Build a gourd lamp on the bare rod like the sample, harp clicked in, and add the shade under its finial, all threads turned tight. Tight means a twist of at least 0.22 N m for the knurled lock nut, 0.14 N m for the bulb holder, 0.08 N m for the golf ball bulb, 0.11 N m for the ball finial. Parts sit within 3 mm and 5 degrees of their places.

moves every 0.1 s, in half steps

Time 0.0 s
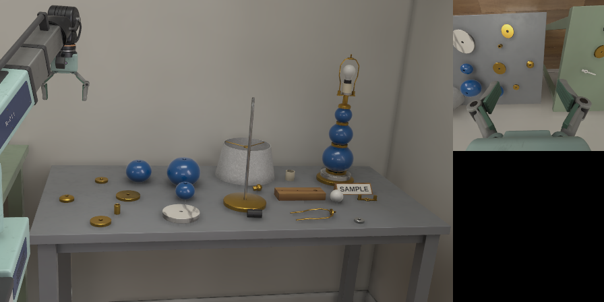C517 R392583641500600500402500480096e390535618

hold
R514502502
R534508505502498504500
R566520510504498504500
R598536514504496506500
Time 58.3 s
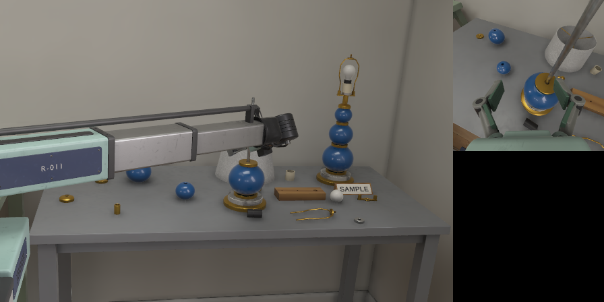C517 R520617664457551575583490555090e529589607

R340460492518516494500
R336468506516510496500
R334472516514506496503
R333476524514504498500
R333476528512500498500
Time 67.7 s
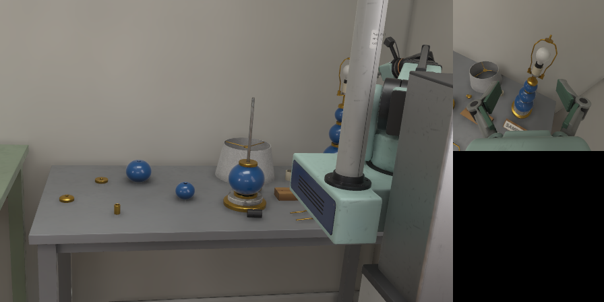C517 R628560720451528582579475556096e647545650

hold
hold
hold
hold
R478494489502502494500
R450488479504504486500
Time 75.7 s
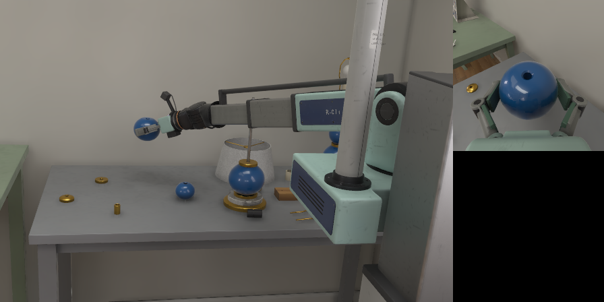C517 R442616709417537541544499590091e504589667

R579350450504492506500
R591356448
R599364448504494502500
R611374449
R621384449
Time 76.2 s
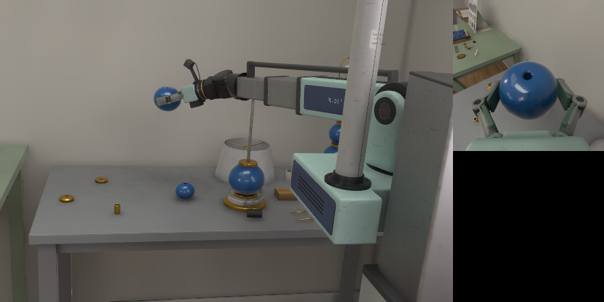C517 R460587699414535538540498592091e523565657

R633398449
R641408449500502498500
R649424451500504496500
R655438452498506496500
R661454454496508494500
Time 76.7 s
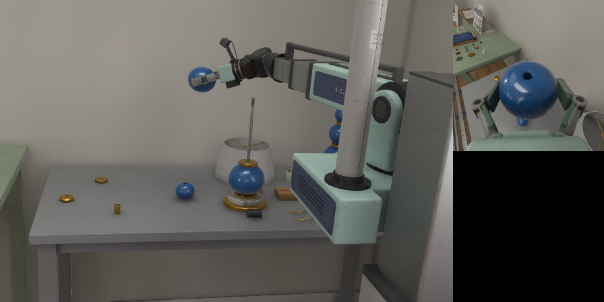C517 R489569689415536539541497591091e549549645

R665468454496508494500
R663486458494510492500
R653498462494512494500
R625510469492510494500
R593516476492506494500
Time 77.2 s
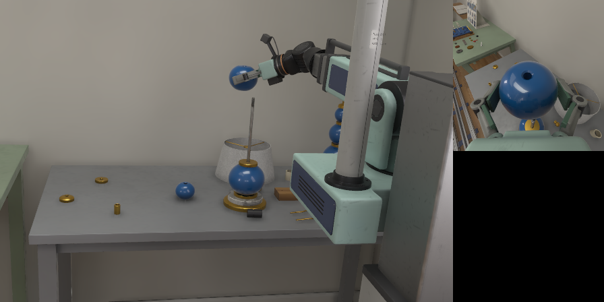C517 R521566681420541543547499588091e574544633

R554514487
hold
hold
R502502500
hold
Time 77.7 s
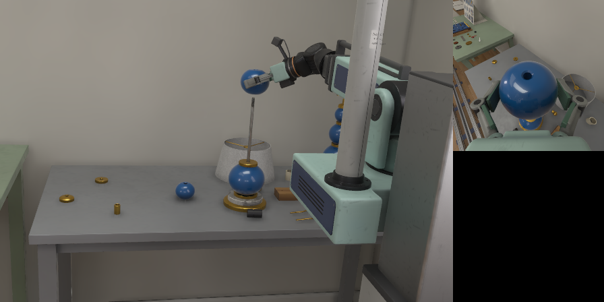C517 R528568680421544543548500588091e579544631

hold
R500508500
R500516500
R502524500
R502528500
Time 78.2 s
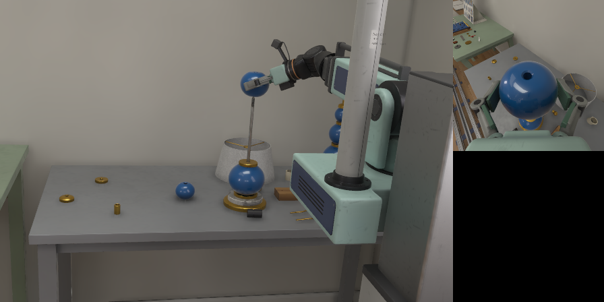C517 R528570680421544543548500588091e579546631

R502538500500500498500
R500554500
R500578502
R500592502
R502604500
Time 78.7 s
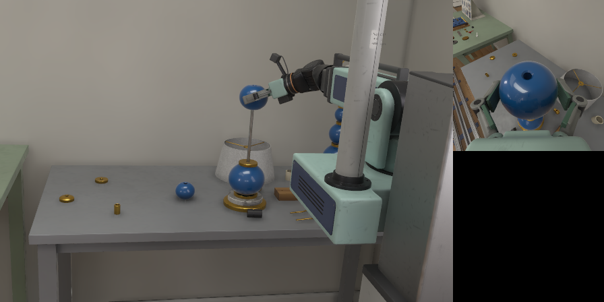C517 R528582680421544543548500588091e579556631

R502610500
R502614500
R502614500
R502614502
R502612502
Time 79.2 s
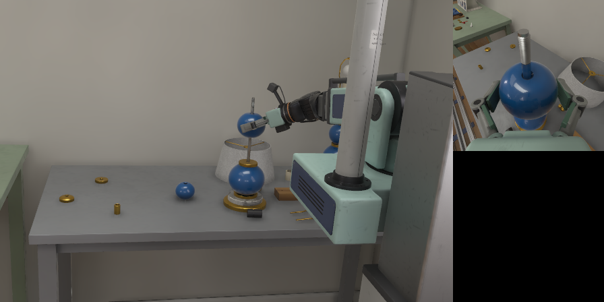C517 R528605680421544543548500588091e579574632

R502604500
R502592500
R502572500
R502550500
R502526502
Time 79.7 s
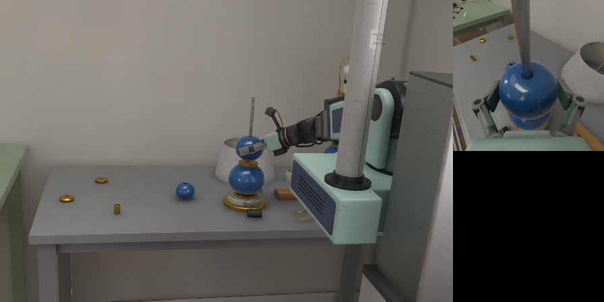C517 R528623680421544543548500588091e579589632

hold
R502502502
hold
hold
R502500502500500500510
hold
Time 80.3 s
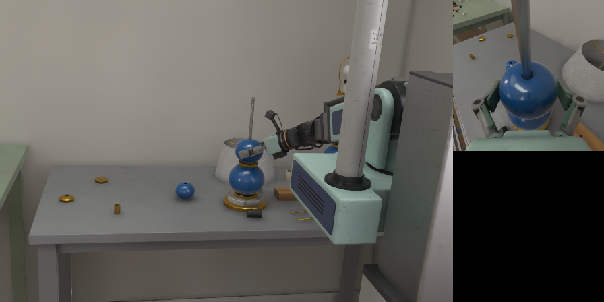C517 R528624680421544543548500588091e579590633

hold
hold
R506492494
R520486486
R539476477
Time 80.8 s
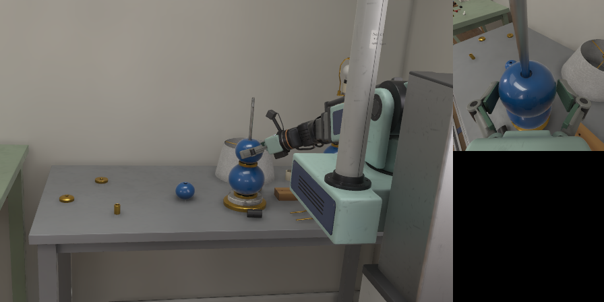C517 R529624679421544543548500588096e580590632

R553468467
R549454449500494500500
R530438427500486500500
R490428406502474500495
R444430397502466500500
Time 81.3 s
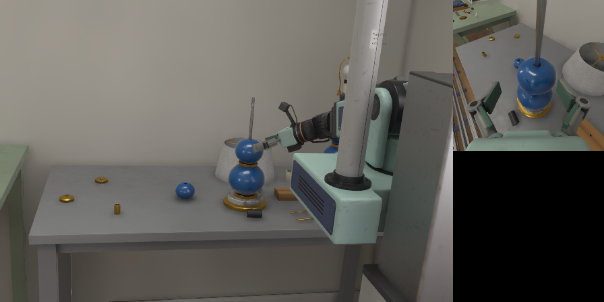C517 R537614668419544538542500591096e587581623

R400444402502458498488
R370460413502456498500
R354478429502454498493
R343494444500456498500
R337510462498458496494
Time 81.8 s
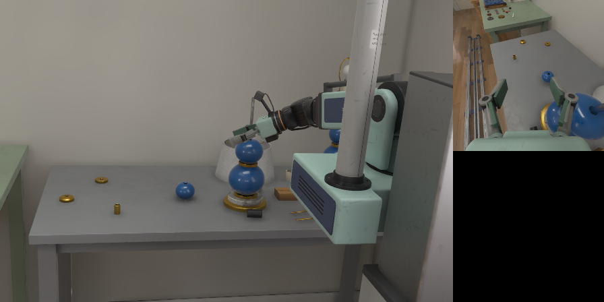C517 R512606651412545513514498599077e571574620

R334524480498462496500
R334538498498468496496
R338548514496472496500
R343558530496476496500
R349564547496480496500
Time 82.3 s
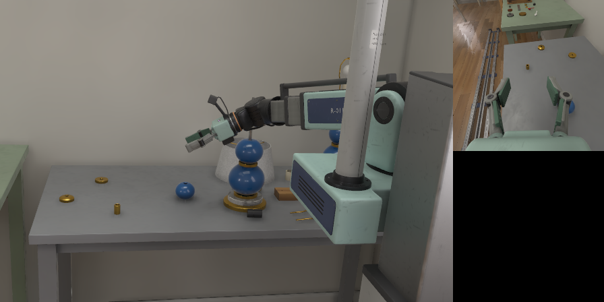C517 R479613649413548492491500600067e542580633

R355570561496484494500
R362574571496490494500
R370576581498492494497
R380578589498496496500
R386578597498498496500
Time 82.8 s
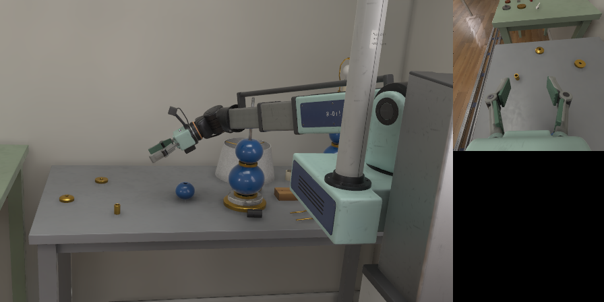C517 R451628663416551484483502598064e514592653

R394578606498502496500
R397578612500504496500
R403578616500506496500
R409580620500508496500
R415578624502510496500
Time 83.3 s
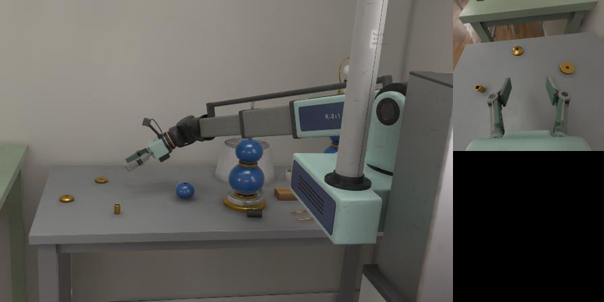C517 R430644686417554486485504599064e492606675

R419576624502512498500
R423570620504514500500
R432562602504516500500
R444550577506516500500
R461536549504512500500
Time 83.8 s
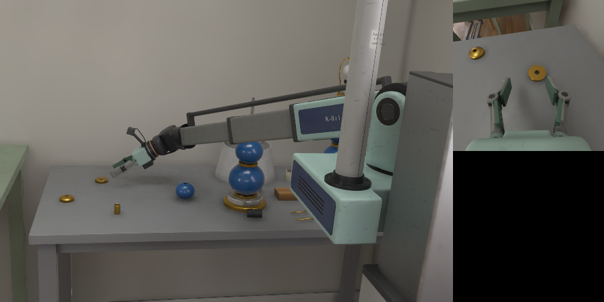C517 R415658708416554494494501600064e477619693

R479520526504508500500
hold
hold
hold
R486506500
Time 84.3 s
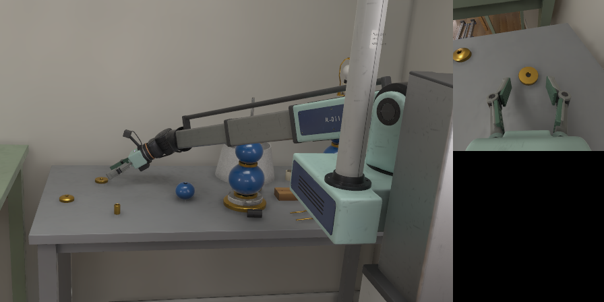C517 R412660711416554498498500600064e475621694

R474514499
R462522499
R460526499
R464522499
R472518499
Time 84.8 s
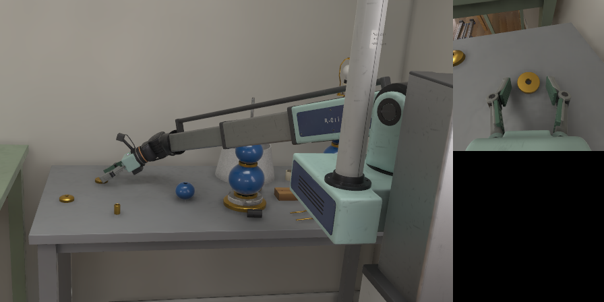C517 R406664711416555498498500600064e469625694

hold
R492506500
hold
R500500500500500500460
R500500500500500500460
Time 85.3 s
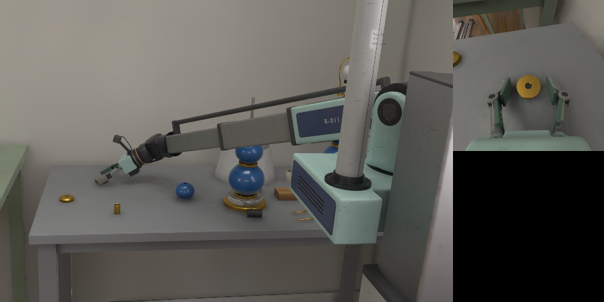C517 R404665711416554498498500600064e467626694

R500500500500500500460
hold
R500500500500500500460
R500500500500500500490
R500500500500500500490
R500500500500500500490
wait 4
R500482500
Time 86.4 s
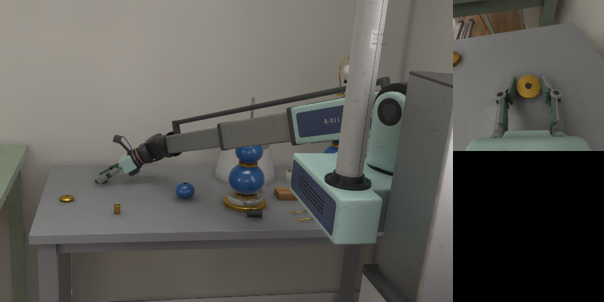C517 R404665711416554498498500600045e467626694

R502462500
R510436498
R524416497500502500500
R550396491502504500500
R574380486502506500500
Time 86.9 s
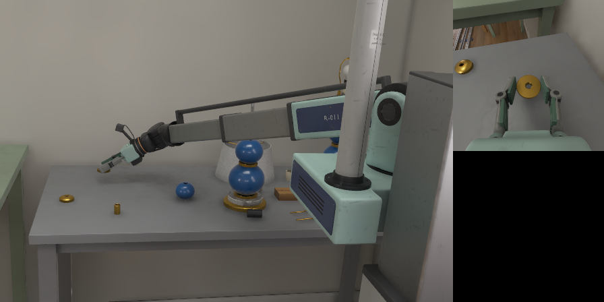C517 R407653711416555499499500600045e470614693

R596368482502508502500
R607366478502510502500
R613366479504510502500
R617368479504510502500
R619370477504510502500
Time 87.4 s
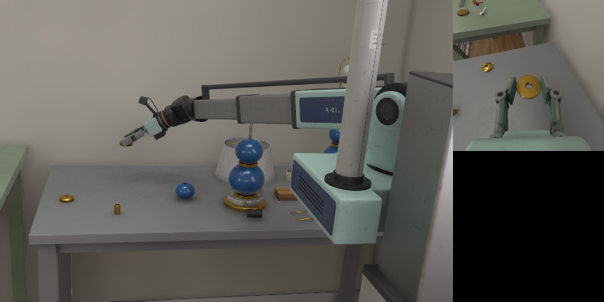C517 R428626707416554506505497600045e491590684

R619372477504512502500
R621376475504512502500
R623376475504512502500
R627380473504514502500
R629384471504514504500
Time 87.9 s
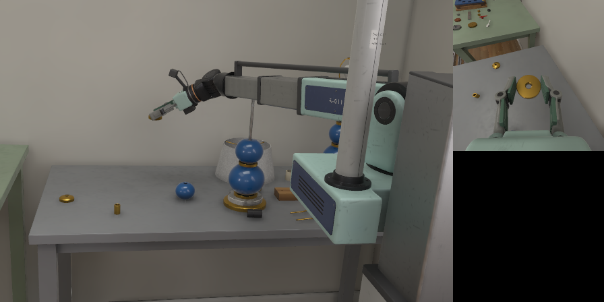C517 R453600702416552514514495599045e514568673

R633388467504514504500
R635394465504514502500
R641400463504516502500
R643406459502518502500
R649418455502520502500
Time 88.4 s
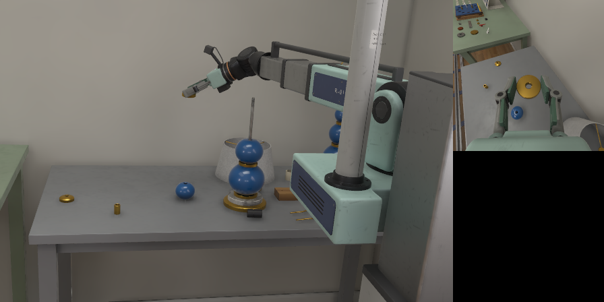C517 R481579696417550525524493597045e540550659

R653430452500520502500
R657444448500522500500
R659460446498522500500
R655482444494522498500
R645500443490522498500
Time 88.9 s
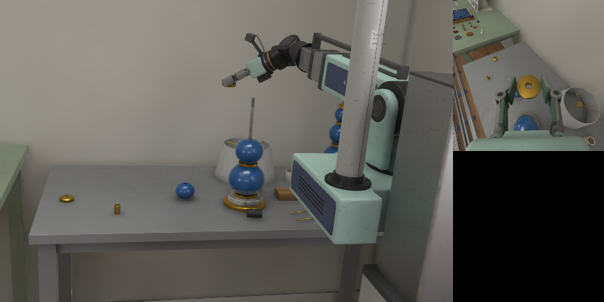C517 R513568685422550536539494592045e566541641

R615518453488520498500
R583528464486514498500
R546524481490508498500
R522514493
hold
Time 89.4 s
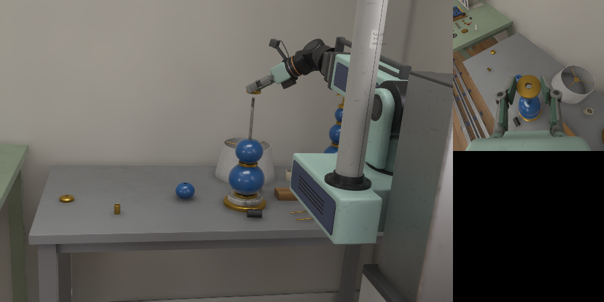C517 R530571679426554540547500588045e579542632

hold
hold
R500510500
R500518498
R500524498
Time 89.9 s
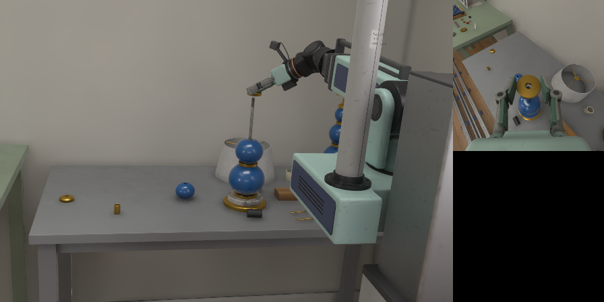C517 R530573679426554540547500588045e579543632

R500528500
R500540500
R500554500
R502576500
R502594500
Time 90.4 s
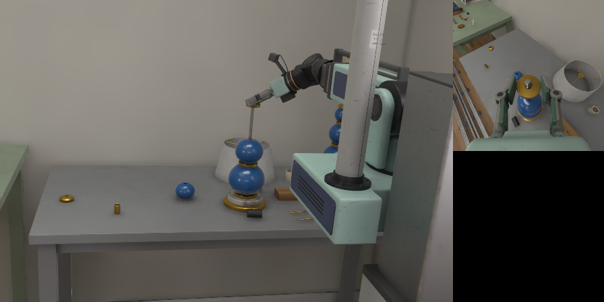C517 R530583678426554540547500588045e579551632

R502606500
R502610502
R502604500
R502592500
R502572500
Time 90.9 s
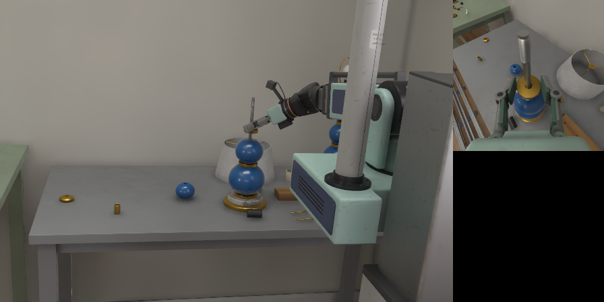C517 R530604678426554540547500588045e579568632

R502550500
R502528500
hold
hold
hold
R502500500500500500517
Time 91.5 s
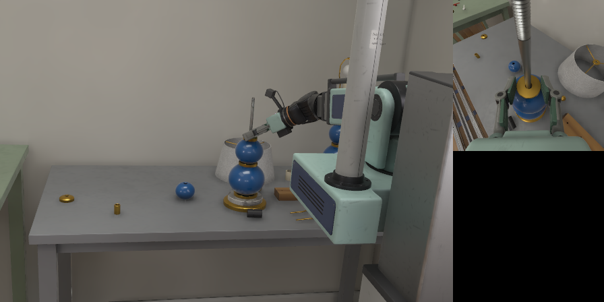C517 R530609678426554540547500588045e579573632

hold
hold
hold
R502498498
R514490492
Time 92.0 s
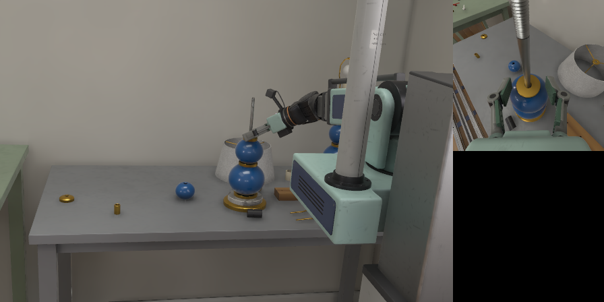C517 R531609678426554540547500588062e579573632

R528478485500500498500
R541470477502498496500
R543466471508492490500
R535478461521474474500
R521490450535456457503
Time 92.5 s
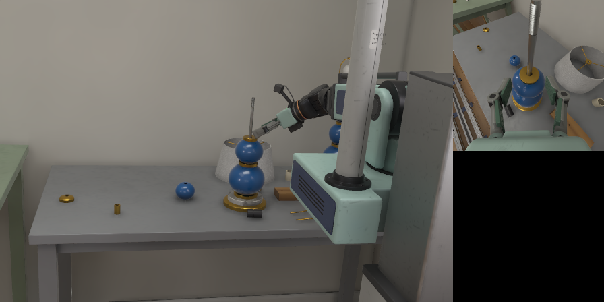C517 R538604673428558538540490591062e584568628

R505504440543438445503
R491514436547426437505
R477522435545420437500
R467528441543414437503
R459534447539412439500
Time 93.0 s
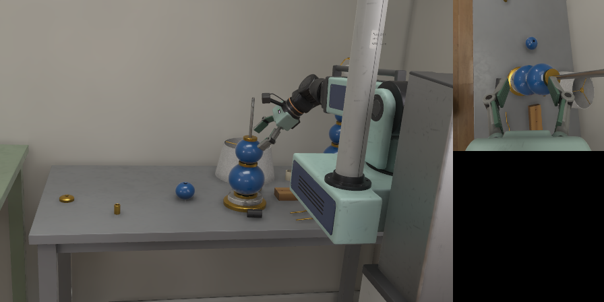C517 R535608660440576524478455587070e578562623

R451536455537408441504
R445538463533406443500
R439540471531404443503
R432542478527404445500
R428544484525402445503
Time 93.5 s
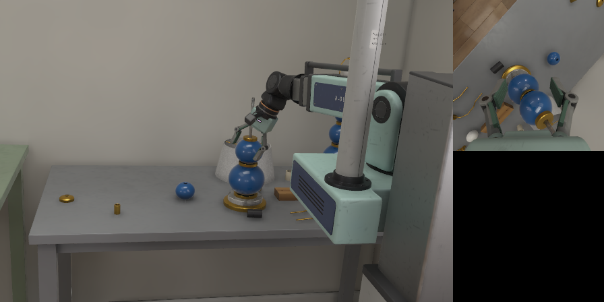C517 R523616653463592512416462538080e558561624

R424546492521402446500
R422548498517400444500
R418552506515402444500
R416552512513402444503
R414554518509402442500
